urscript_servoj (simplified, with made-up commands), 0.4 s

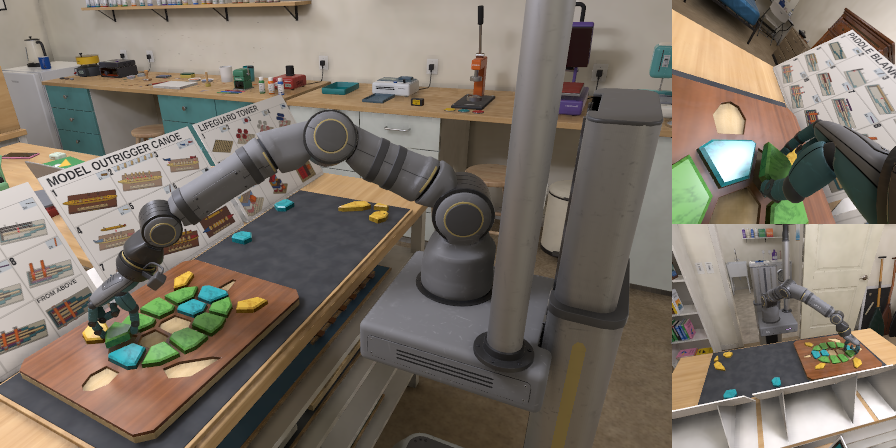R joints -19 54 28 67 -33 27 13, 552 378 57, 0 1 -100, 76 65 0, 24, tips 13 13 104, 13 63 105, 5 38 52. Torso joints 505. Base. Camera -137 804 589, 44 -78 -44, -88 -47 -4
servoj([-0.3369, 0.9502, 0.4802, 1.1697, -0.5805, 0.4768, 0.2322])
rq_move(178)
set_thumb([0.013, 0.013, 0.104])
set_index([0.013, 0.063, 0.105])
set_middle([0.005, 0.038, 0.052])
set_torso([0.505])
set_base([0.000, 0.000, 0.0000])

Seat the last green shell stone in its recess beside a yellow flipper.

servoj([-0.3437, 0.9733, 0.4657, 1.1695, -0.5872, 0.4508, 0.2386])
rq_move(227)
set_thumb([0.014, 0.028, 0.102])
set_index([0.014, 0.049, 0.102])
set_middle([0.005, 0.037, 0.053])
